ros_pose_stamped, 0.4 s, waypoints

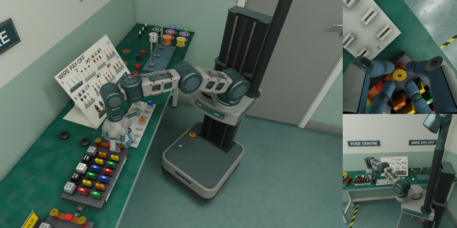R 651 -95 75, 0 0 -100, 88 48 0, 34, tips 0 -27 157, 26 0 158, 0 27 158, -26 0 157. Base. Camera 1018 438 869, -57 -43 -70, -64 77 5
pose: {position: {x: 0.6509, y: -0.0951, z: 0.0755}, orientation: {x: -0.511, y: -0.860, z: -0.001, w: 0.001}}
gripper: {position: 0.0343}
thumb: {thumb_x: 0.0000, thumb_y: -0.0266, thumb_z: 0.1572}
index: {index_x: 0.0262, index_y: 0.0000, index_z: 0.1577}
middle: {middle_x: 0.0000, middle_y: 0.0267, middle_z: 0.1579}
ring: {ring_x: -0.0260, ring_y: 0.0000, ring_z: 0.1573}
base: {forward: 0.0000, left: 0.0000, turn_left: 0.000}

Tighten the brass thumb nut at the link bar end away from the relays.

pose: {position: {x: 0.6509, y: -0.0941, z: 0.0764}, orientation: {x: -0.083, y: -0.997, z: 0.000, w: 0.000}}
gripper: {position: 0.0340}
thumb: {thumb_x: 0.0000, thumb_y: -0.0267, thumb_z: 0.1572}
index: {index_x: 0.0265, index_y: 0.0000, index_z: 0.1578}
ring: {ring_x: -0.0262, ring_y: 0.0000, ring_z: 0.1573}
